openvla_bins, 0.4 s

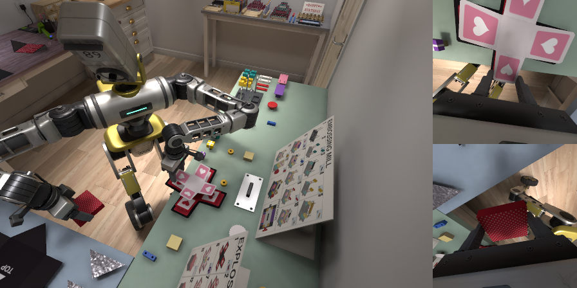R -431 206 714, 15 48 86, -81 -43 38, 86. L -148 113 864, -6 67 74, -43 65 -62, 47. Base. Camera 774, 2 -69 -72

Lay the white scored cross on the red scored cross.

128 128 128 128 128 128 194 127 135 135 128 127 128 103 128 128 128
